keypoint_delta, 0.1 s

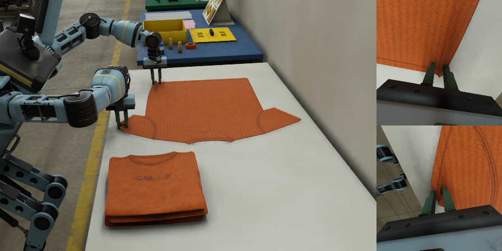R -287 769 1714, 0 100 1, 100 0 4, 18. L -182 769 2219, 1 100 -1, -100 1 -4, 21. Base. Camera 1584, -1 41 91, 100 3 0

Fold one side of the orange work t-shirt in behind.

R501503500504500500495500500 L500503501505500500496500500 B500500500
